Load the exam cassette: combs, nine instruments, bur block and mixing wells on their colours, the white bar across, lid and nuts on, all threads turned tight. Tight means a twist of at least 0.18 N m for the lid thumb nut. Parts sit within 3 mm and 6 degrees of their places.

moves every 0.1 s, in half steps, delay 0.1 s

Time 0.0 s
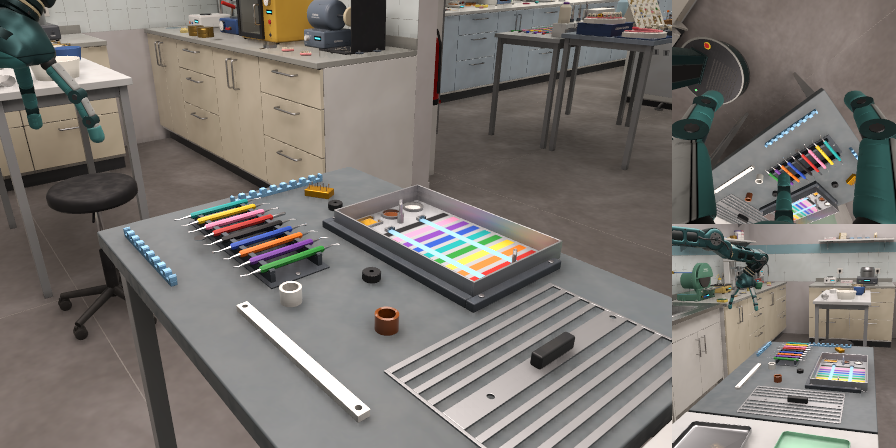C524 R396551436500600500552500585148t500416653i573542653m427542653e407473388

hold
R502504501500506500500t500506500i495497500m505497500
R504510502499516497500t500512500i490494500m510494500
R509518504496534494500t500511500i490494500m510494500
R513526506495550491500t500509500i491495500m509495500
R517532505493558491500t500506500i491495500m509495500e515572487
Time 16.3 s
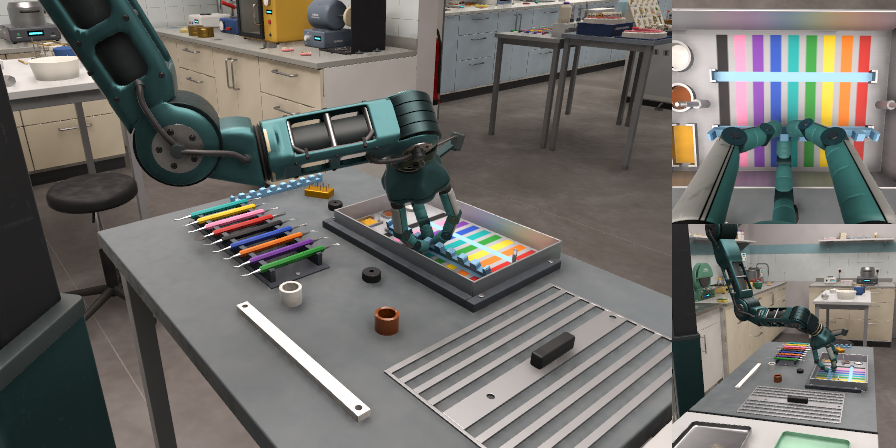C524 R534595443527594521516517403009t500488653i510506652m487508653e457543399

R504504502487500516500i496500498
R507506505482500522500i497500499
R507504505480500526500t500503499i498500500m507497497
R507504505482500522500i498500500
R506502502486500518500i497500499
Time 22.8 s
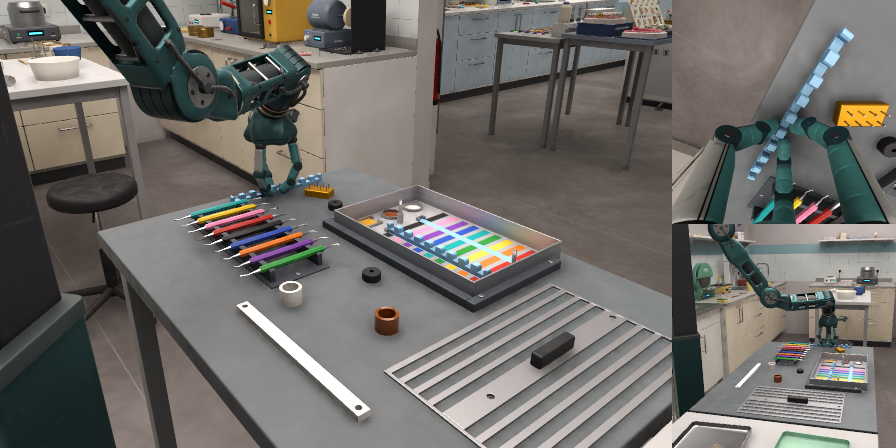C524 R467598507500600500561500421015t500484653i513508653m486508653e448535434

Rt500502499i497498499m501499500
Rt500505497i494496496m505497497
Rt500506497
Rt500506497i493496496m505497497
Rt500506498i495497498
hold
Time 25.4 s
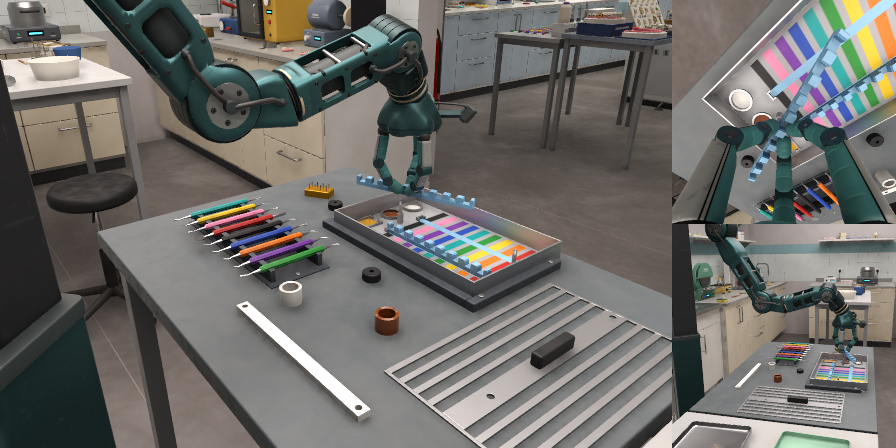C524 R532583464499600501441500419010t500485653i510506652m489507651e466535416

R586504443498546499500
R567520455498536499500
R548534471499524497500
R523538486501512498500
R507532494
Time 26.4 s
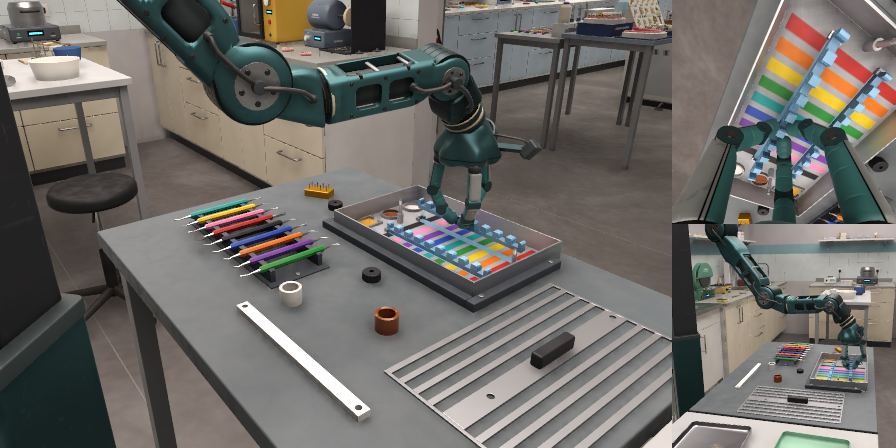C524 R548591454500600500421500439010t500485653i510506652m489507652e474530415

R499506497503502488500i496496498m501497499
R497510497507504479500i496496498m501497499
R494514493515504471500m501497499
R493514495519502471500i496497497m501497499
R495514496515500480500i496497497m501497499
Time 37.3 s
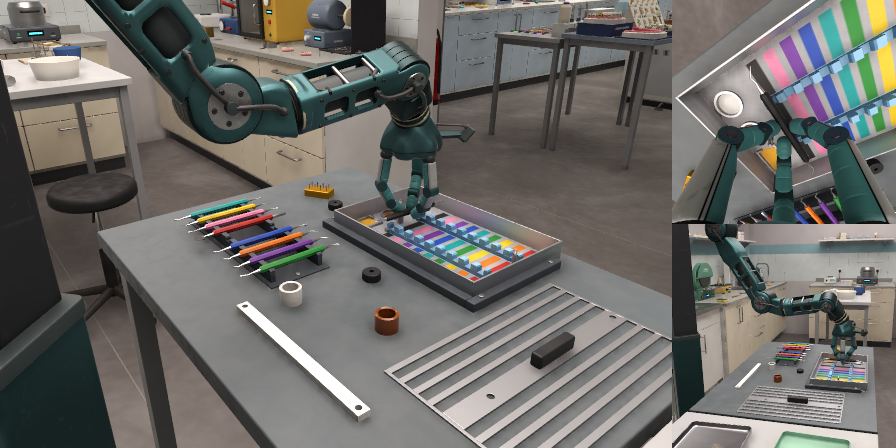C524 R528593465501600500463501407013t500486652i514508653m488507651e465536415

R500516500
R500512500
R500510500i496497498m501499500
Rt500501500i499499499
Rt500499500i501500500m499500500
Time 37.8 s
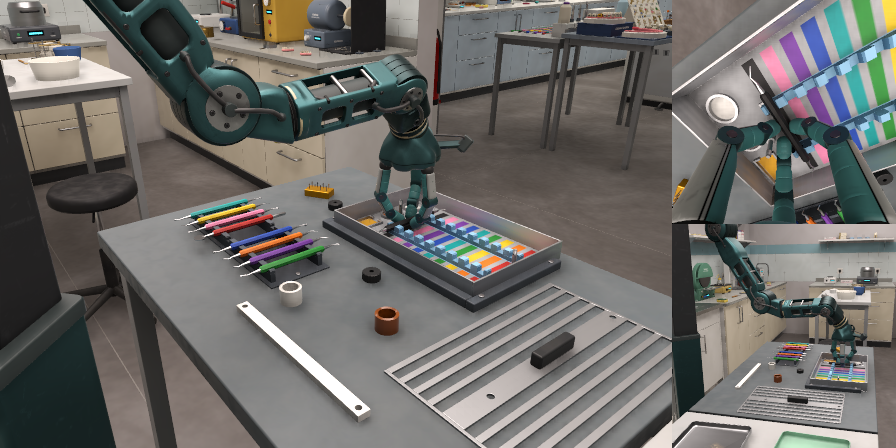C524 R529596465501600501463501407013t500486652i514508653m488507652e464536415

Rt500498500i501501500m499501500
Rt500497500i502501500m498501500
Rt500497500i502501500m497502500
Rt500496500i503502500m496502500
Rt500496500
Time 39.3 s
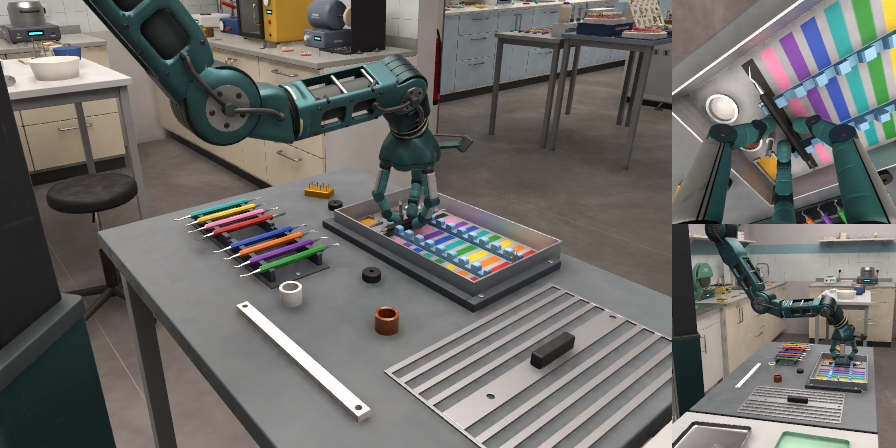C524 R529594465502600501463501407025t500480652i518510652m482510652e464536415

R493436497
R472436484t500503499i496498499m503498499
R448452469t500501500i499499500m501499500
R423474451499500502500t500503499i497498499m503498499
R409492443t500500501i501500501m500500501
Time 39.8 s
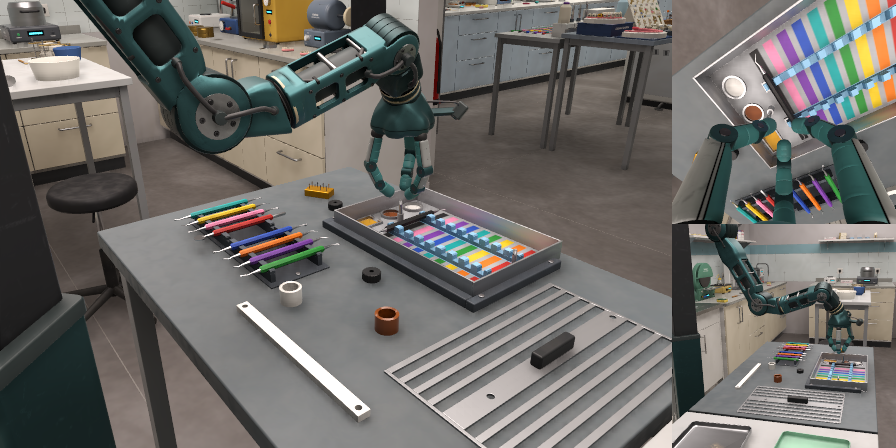C524 R522580461502600501463501407021t500481652i516509652m484509652e457541411

R402500440499502502500
R402502440
R404502441t500499500
R404502439498500504500
R408502440
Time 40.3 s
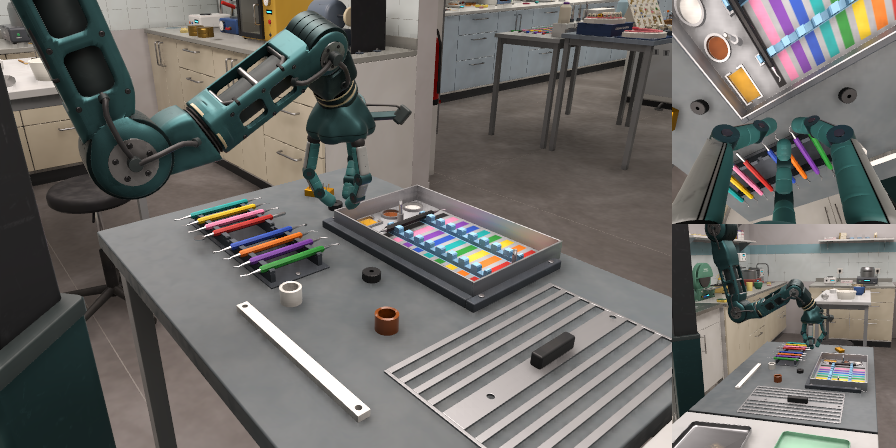C524 R496580446502600501462501408022t500481653i517510653m483510653e434548397

R413506445
R430522456
R452536470
R476540485
R493534497
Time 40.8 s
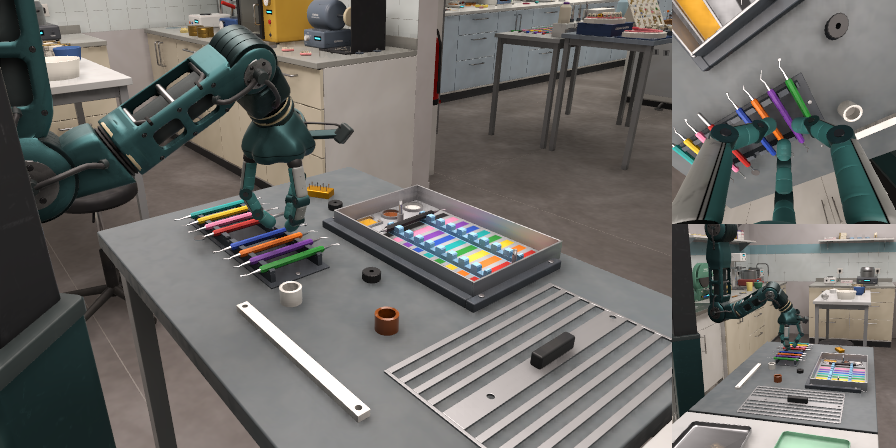C524 R478586435500600500462501408022t500480653i517510653m483510653e417548387

R500520500
R502508501
hold
hold
R499510502498498499500
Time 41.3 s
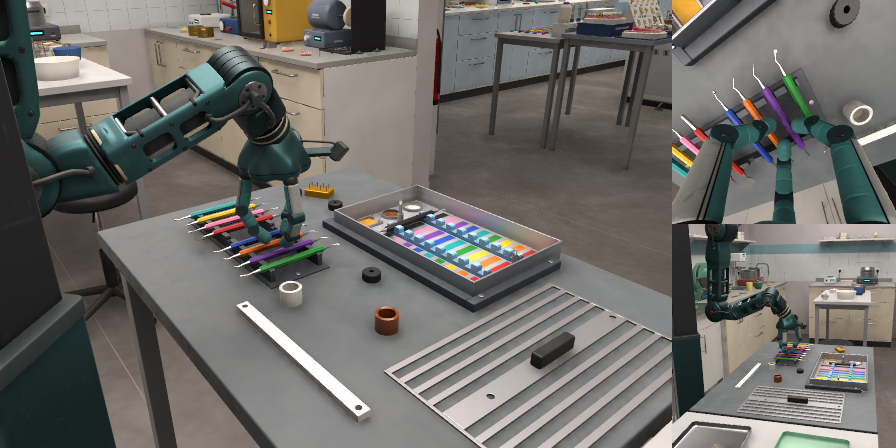C524 R478589435500600500462500408022t500480653i517510653m483510653e416548386

R500520504
R501524503
R502522501
R500516500
R500512500
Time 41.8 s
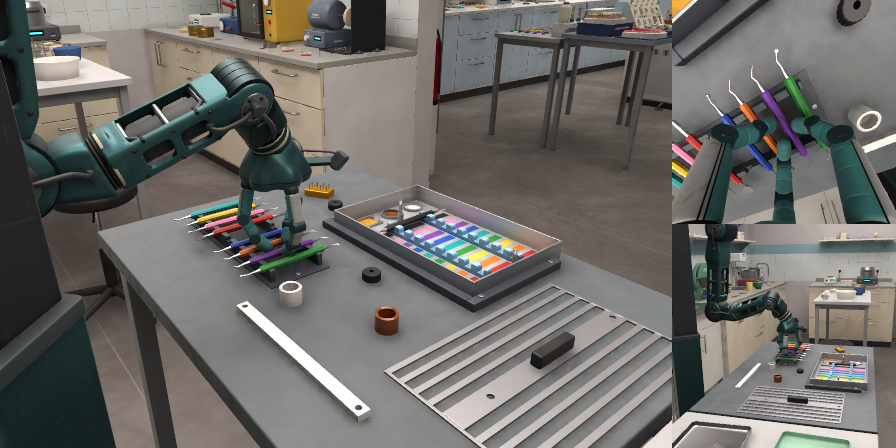C524 R478593435500600499463500407022t500480653i517510653m483510653e416548386

hold
hold
R500502500i502501500
Rt500505500i496498500m505497500
hold
Rt500505500m505497500
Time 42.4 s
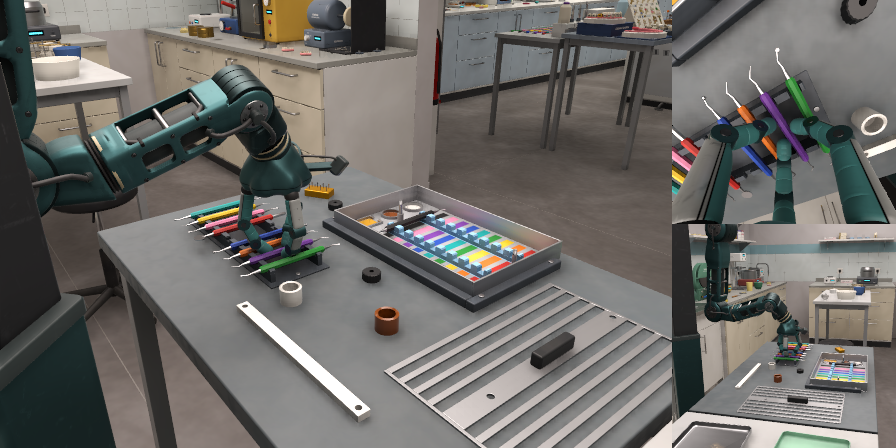C524 R478594435501600499463500407017t500483653i514508652m485509653e415548386

Rt500502499i498499499m503498498
Rt500502498i496498497m504498497
hold
Ri497498498
hold
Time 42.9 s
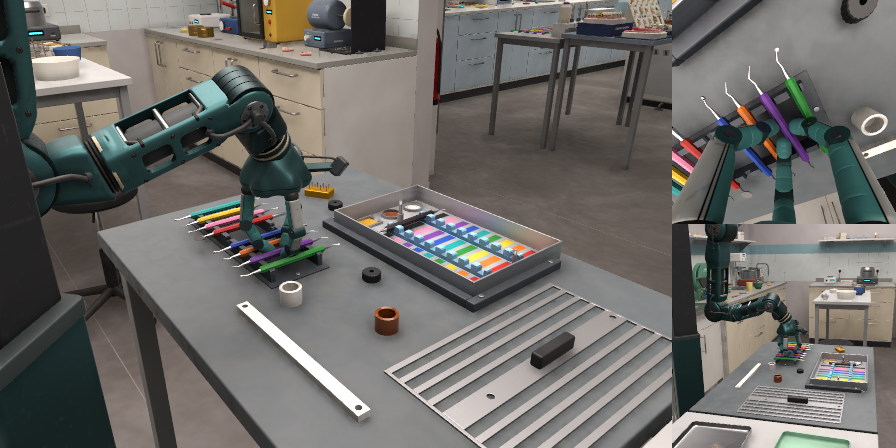C524 R478594435500600499463500407014t500485652i514508652m487507652e415548386

hold
R500488500
R502474501
R509454504
R522444510500502500500
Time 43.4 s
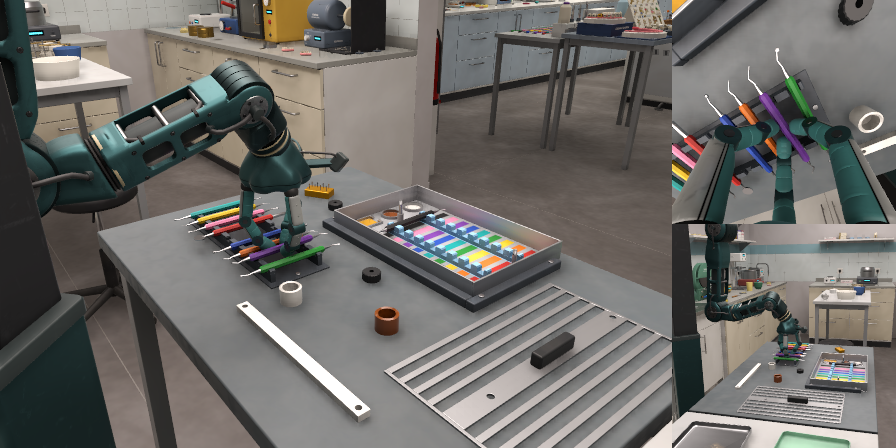C524 R478591435500600499463500407014t500485652i514508652m487507652e417548387

R550456520500504500500
R579476530
R596490535499502502500
R601496538
R601500539
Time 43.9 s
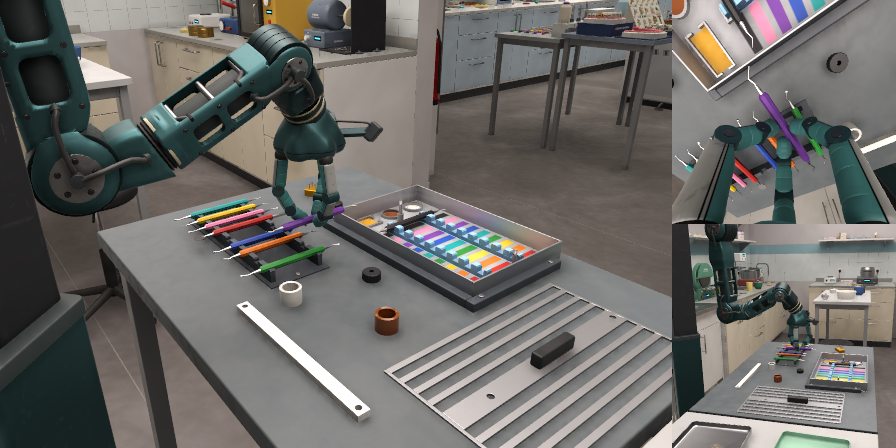C524 R496583442500600499461499408014t500485652i514508652m487507652e437548398

R601500539
R599498539
R600498537
R598500536501498498500
R591506535
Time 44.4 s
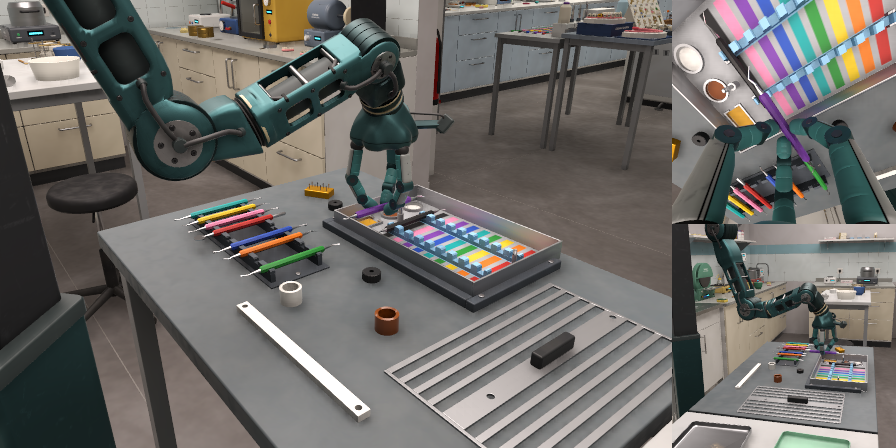C524 R522583451499600499461499408014t500485652i514508652m487507652e460540408

R571520528501498498500
R547534518
R521538507
R506530502
R500518500
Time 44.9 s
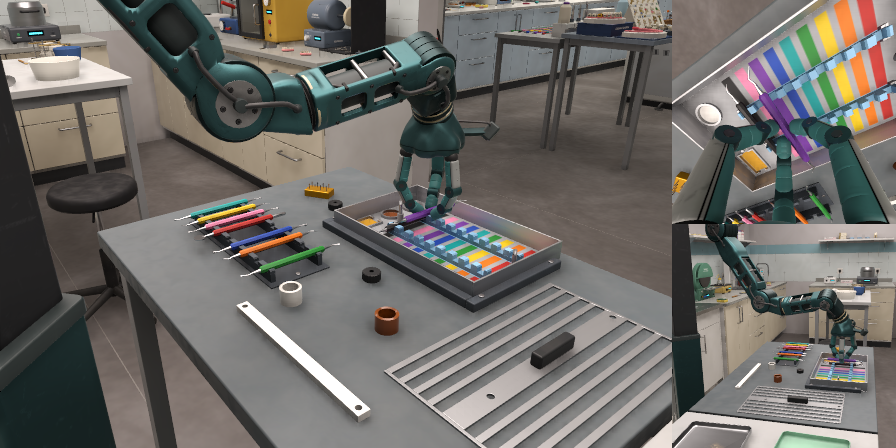C524 R536590456500600499462499408014t500485652i514508652m487507652e469534412

hold
hold
hold
R498508499502500501500
R498516499
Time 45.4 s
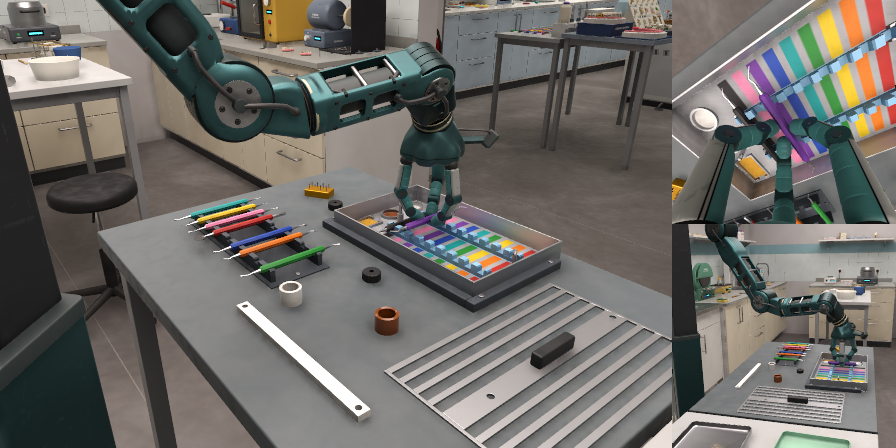C524 R536591456500600500462500408014t500485652i514508652m487507652e469534412

R500520500
R502518501
R502514501
R500510500
Rt500499500i498499499m501500499
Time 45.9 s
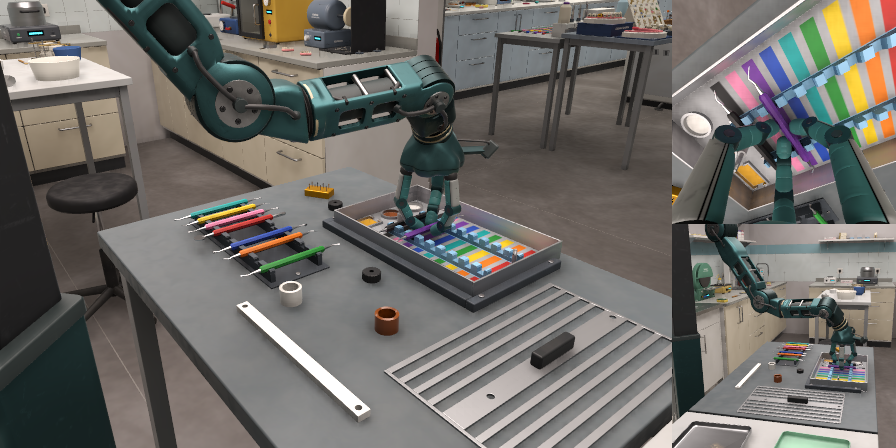C524 R536596456500600500462500408014t500485652i514508652m487507652e469534412

Rt500497500i502501500m497502500
Rt500495501i504502501m495503501
Rt500495501m495503501
hold
Rt500499500i501501500
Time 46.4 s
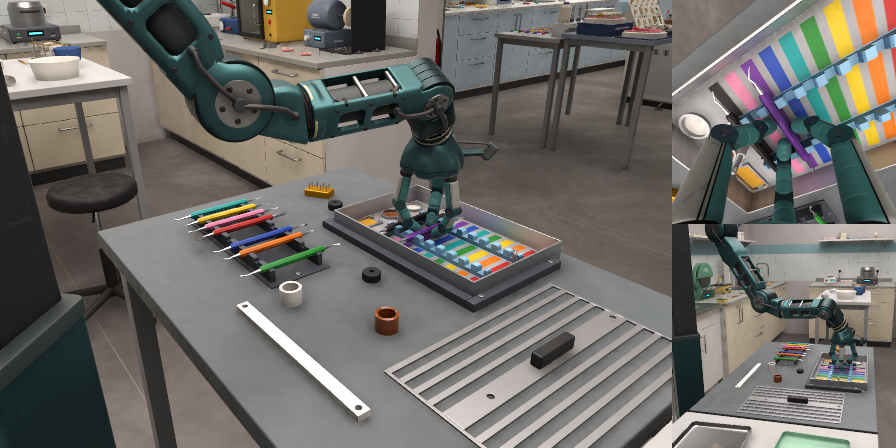C524 R536596456500600500462500408025t500479653i518510653m482510653e469534412

hold
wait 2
R500488500
R500470500
R497448501500498500500
R496434500500494500500
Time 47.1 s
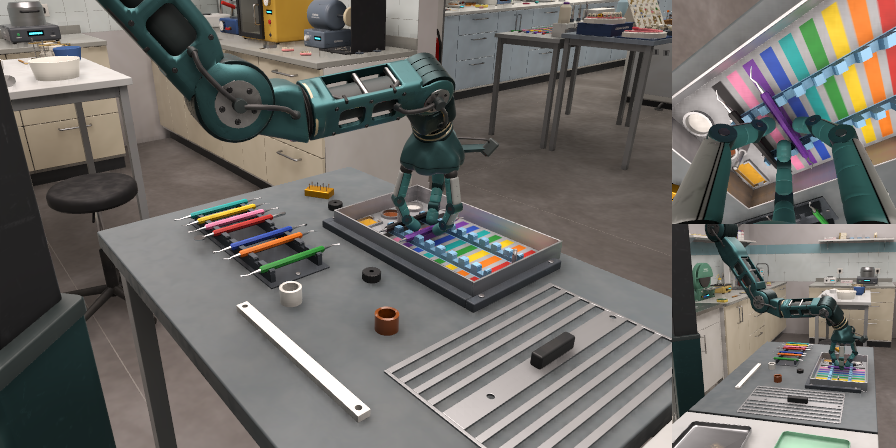C524 R536592456500600500462500407025t500479652i518510653m482510653e469534412

R486438503500480500500
R477454503500464500500i499499500m501499500
R466474507500446500500t500503499i496498498m504497498
R459486508501432498500t500501500i499499500m501499500
R455494509503426493500
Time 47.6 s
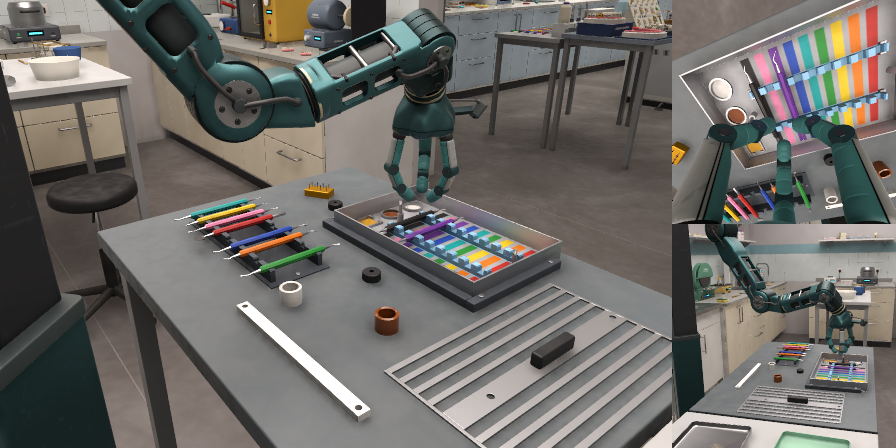C524 R530580457501600500492501400021t500481652i516509652m484509652e469534412

R453498508506426485500
R453500508510430476500
R454500506514434469500
R455502504511436464500
R457502503511436459500
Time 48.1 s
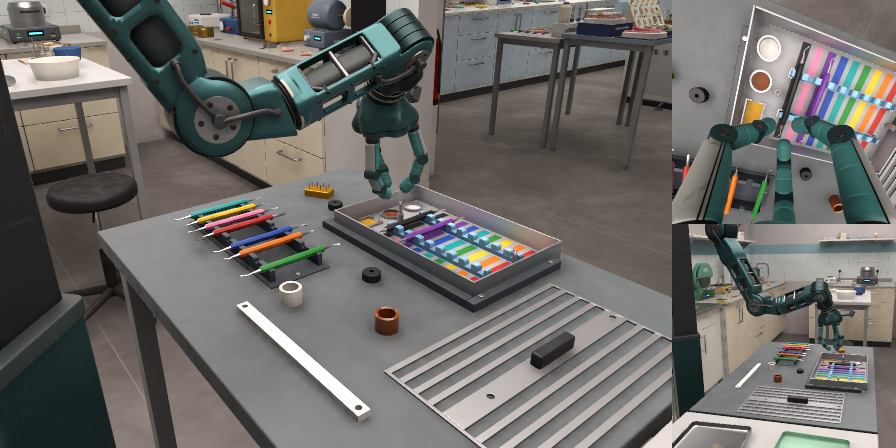C524 R519579460518597513553502415022t500480652i517510653m483510653e459541408

R459502504509438458500
R458502506506438457500
R458502506499438456500
R457502508497438457500
R457502508492440457500
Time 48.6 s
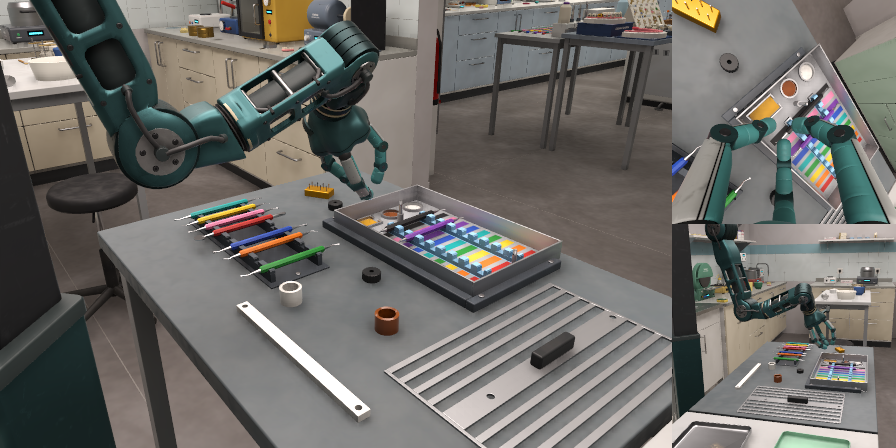C524 R508580462541585534587476456022t500480652i517510653m483510653e444546403

R456502507487440459500
R456500507484440461500
R456500507483440460500
R457502508481442459500
R456502507478444460500
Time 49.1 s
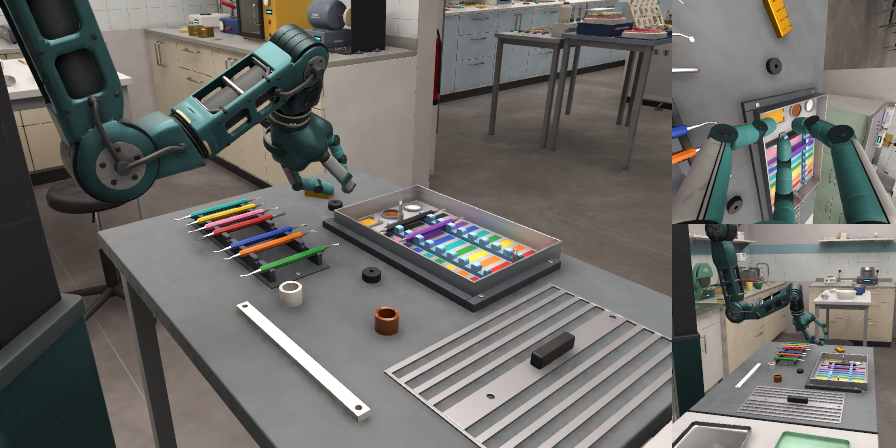C524 R497580464547574548581442509022t500480652i517510653m483510653e434548399

R455500509476444461500
R457500510476444461500
R457500508474444465500
R457500508471444466500
R457500508469442465500
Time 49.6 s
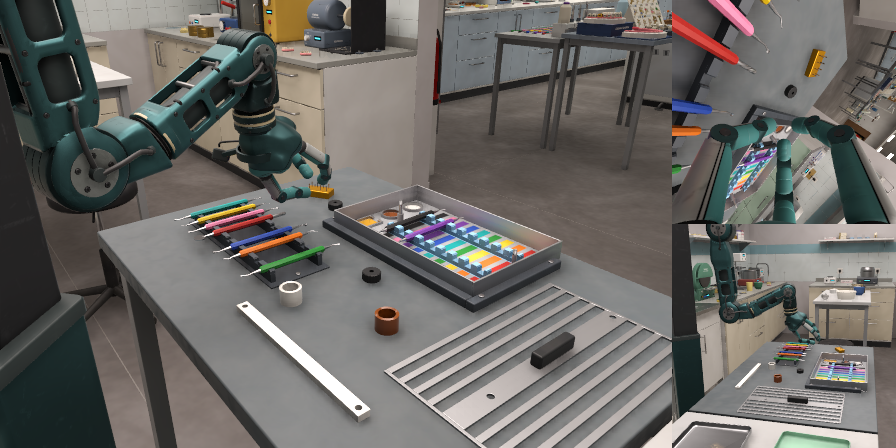C524 R485580466545570556541428556022t500480652i517510653m483510653e428549395

R457500510469442465500
R457500508470444468500
R457500508470444469500
R459500508470442469500
R458500510467440470500
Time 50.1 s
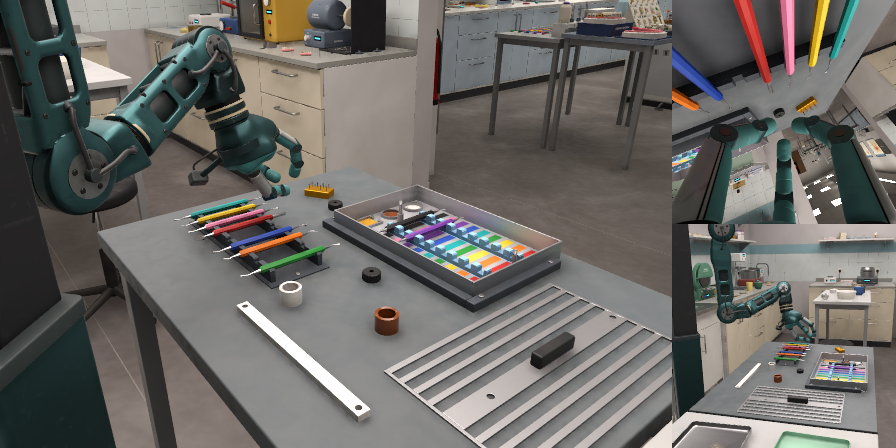C524 R474580468536573557484444581022t500480652i517510653m483510653e426549392

R459498508465440474500
R461498509467440477500
R461498509466440479500
R461500509462438481500
R461500509461438483500
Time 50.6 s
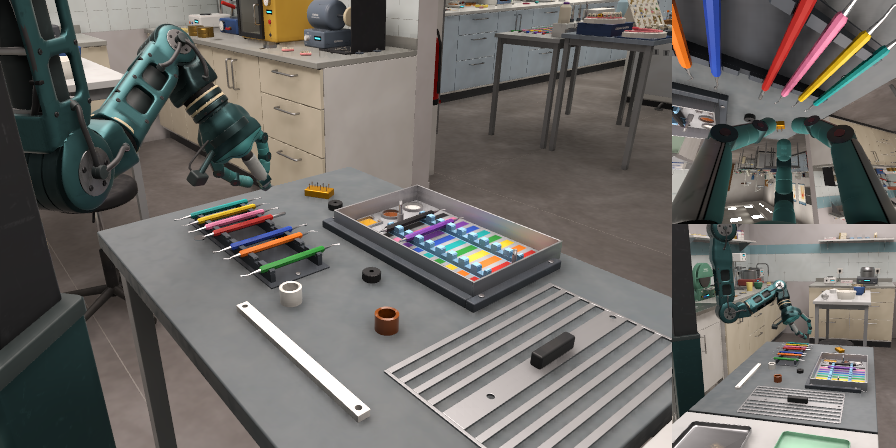C524 R463580471524584549432478570022t500480652i517510653m483510653e426549394

R463500510462436488500
R463500510460438491500
R465498511458440497500
R467500512455442502500
R471504511454444506500
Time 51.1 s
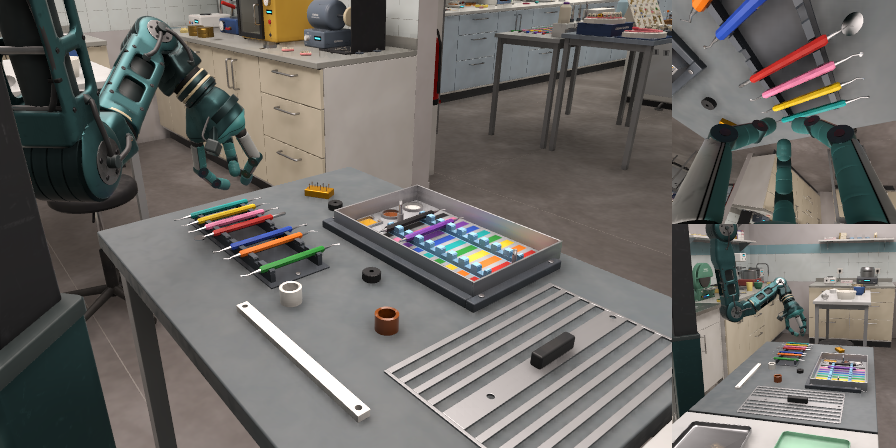C524 R453580473509596525404502526022t500480652i517510653m483510653e426548403

R474508509463448506500
R478512506474456504500
R483518504486470503500
R489520500491484500500
R496514500497492501500
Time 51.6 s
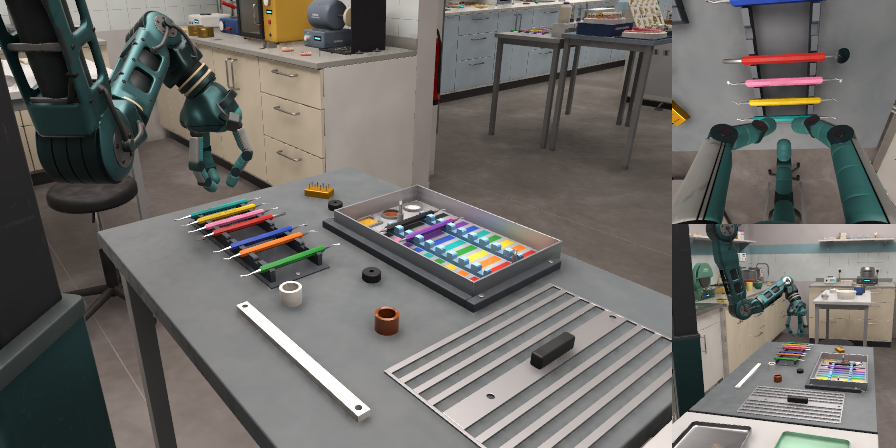C524 R448583474501600501401501488022t500480652i517510653m483510653e426547409

hold
hold
hold
R502512501500502500500
R503524503
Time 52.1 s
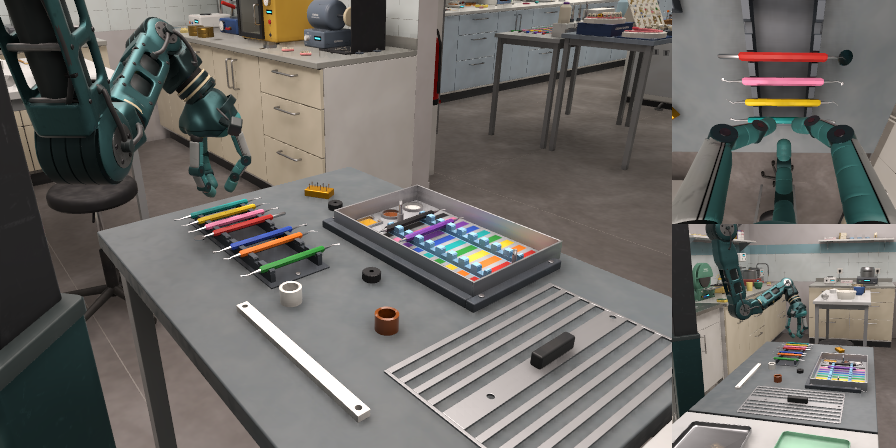C524 R447584474500600500401500486022t500480652i517510653m483510653e426547409

R501532503497502501500
R499532502
R499530502500500500500
R500526500
R500520500
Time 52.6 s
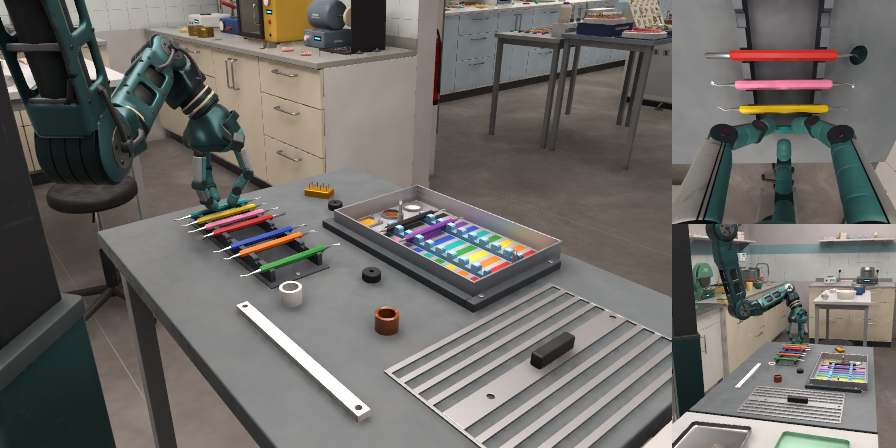C524 R448592475500600499401500487022t500480652i517510653m483510653e426548408

R500512500
R500506500
hold
hold
Rt500502500i497498500m503498500
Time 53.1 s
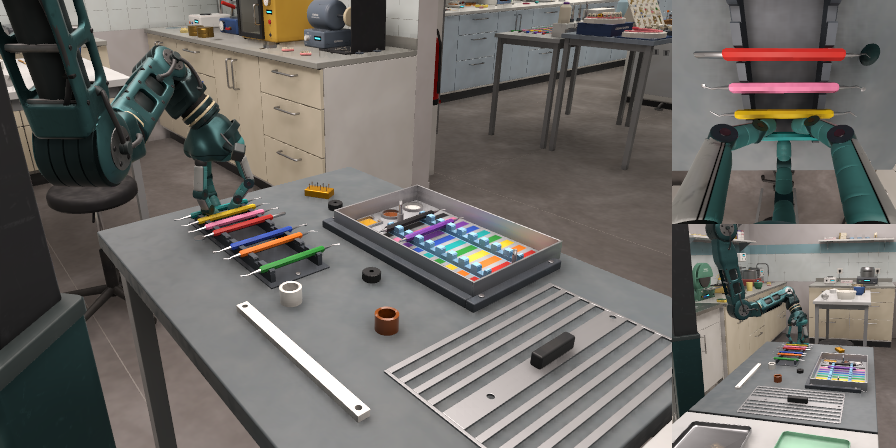C524 R448595475500600500401500487022t500480652i517510653m483510653e426548408

Rt500505500i495497500m505497500
R500500500
Rt500505500i496498500m502499500
Rt500501499i496498498m504498498
Rt500501498i496498497m505497497
Rt500501499
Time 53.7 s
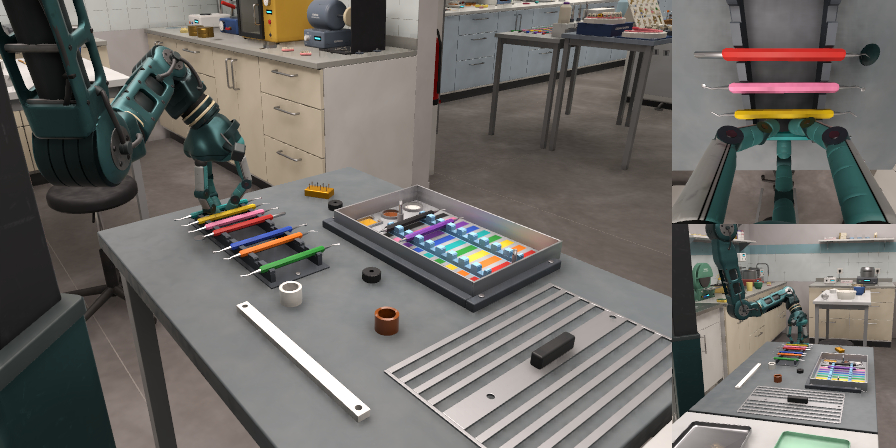C524 R448595475500600500401500487014t500485652i513507653m486508653e426548408

hold
hold
R500486500
R503472499
R512452497
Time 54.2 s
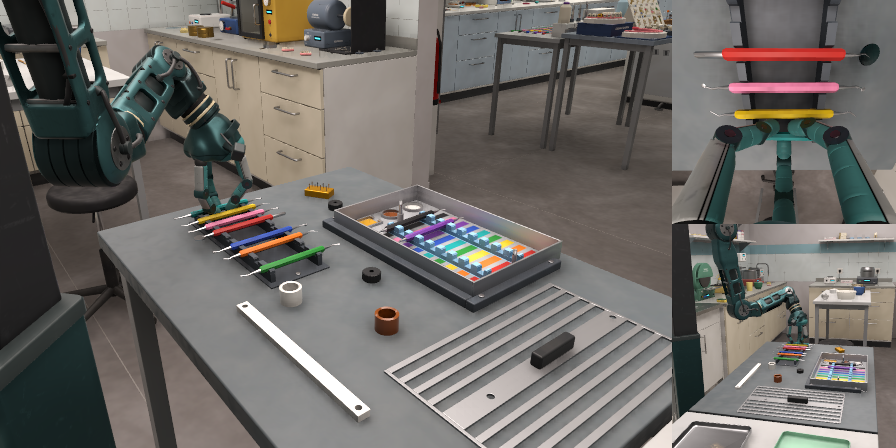C524 R448593475500600500401500487014t500485652i512507652m486508653e426548408

R527444492500502500500
R559456484500506500500
R587478475500508500500
R603492468500508500500
R608498466500508500500
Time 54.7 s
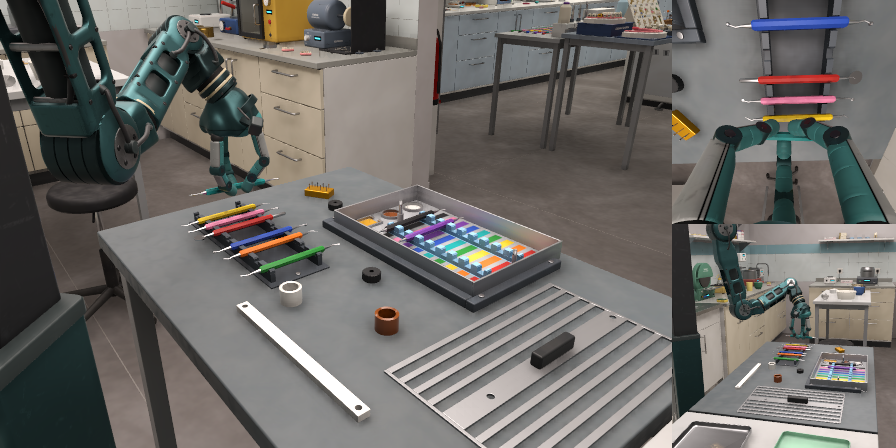C524 R461583471500600500400500491014t500485652i512507652m486508653e430547408

R610500467498506499500
R608500468499506497500
R607500470
R608498468501502498500
R608498468
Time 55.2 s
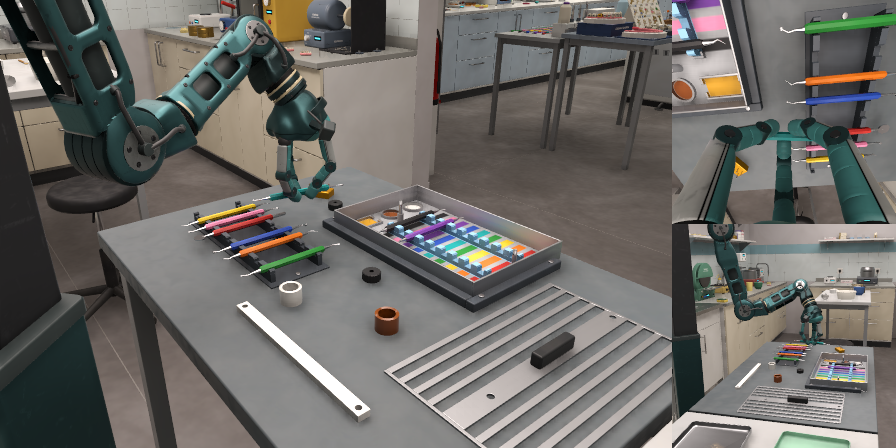C524 R489583462499600499400499496014t500485652i512507652m486508653e438546410

R608500468
R608500468501498498500
R608500468501496498500
R608498468501494498500
R608498468501494498500
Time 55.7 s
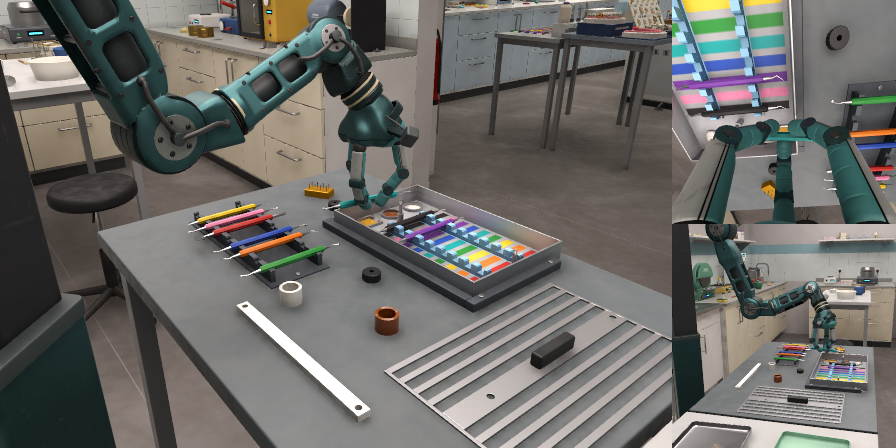C524 R518583453499600500400499494014t500485652i512507652m486508653e452542412

R605500469501492498500
R598504471499492497500
R578518477499492497500
R553532484501494498500
R526538491
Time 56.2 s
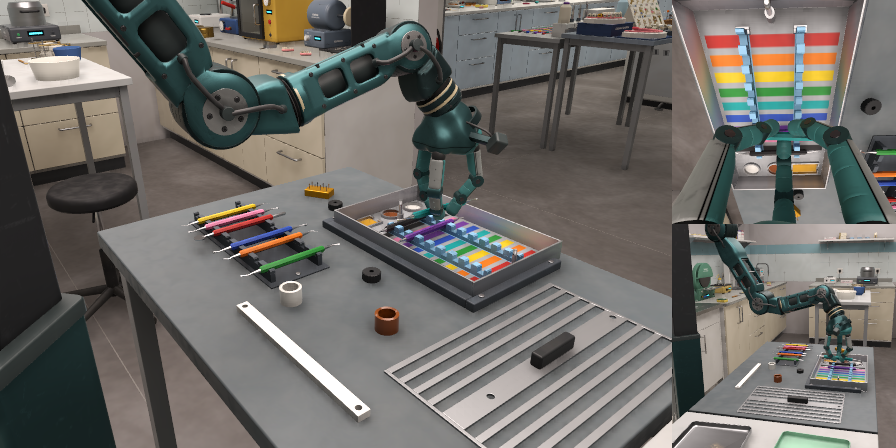C524 R542586446500600500401500487014t500485652i512507652m486508653e467535413

R508532497
R500518500
hold
hold
R499510502501500498500
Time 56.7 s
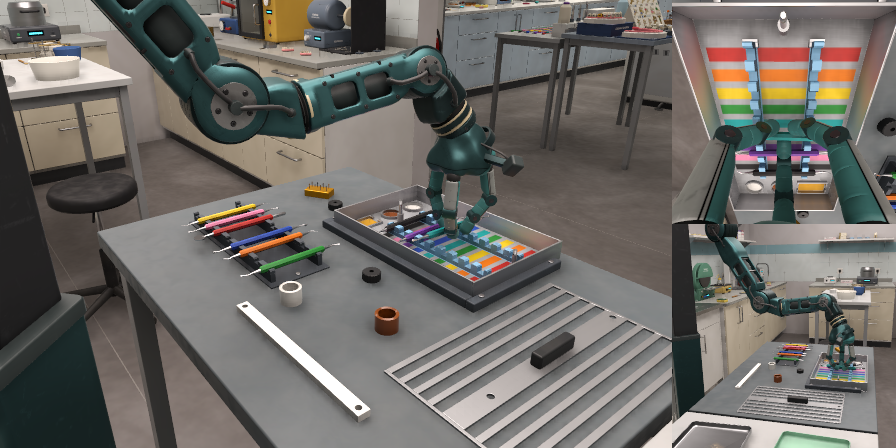C524 R544591445500600500401500487014t500485652i512507652m486508653e467535413

R499520502502498494500
R497522501
R498518499
R500512500
R500510500t500501499
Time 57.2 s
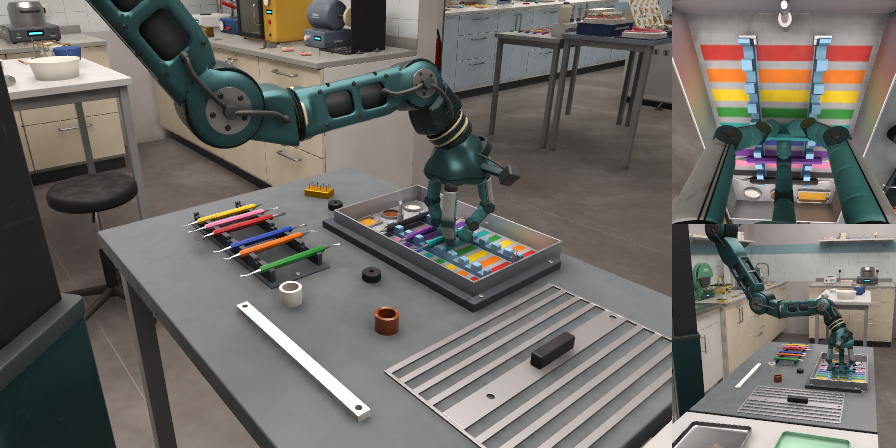C524 R544595445503600501401503486014t500485652i512507652m486508653e466536412

Rt500500499i499500499m502499498
Rt500497500i503502500m499501499
Rt500495501i505503501m496502500
Rt500495501i505503501m496502500
R500500500
